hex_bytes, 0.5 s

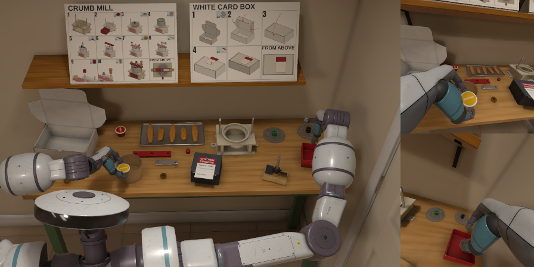R 483 1289 1343, -11 99 11, 27 -8 96, 17, tips 21 32 153, 23 84 155, 9 55 93. L -300 1327 1184, 57 82 12, 19 1 -98, 23, tips 22 -28 153, 22 -87 154, 9 -56 79. Base. Camera 2303, 0 69 72, 100 -1 0

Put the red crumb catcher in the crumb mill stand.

46E937B188E6576729DB78008008008008008008008008007F28047F3800800800EE8800800800800800800800800800800800800
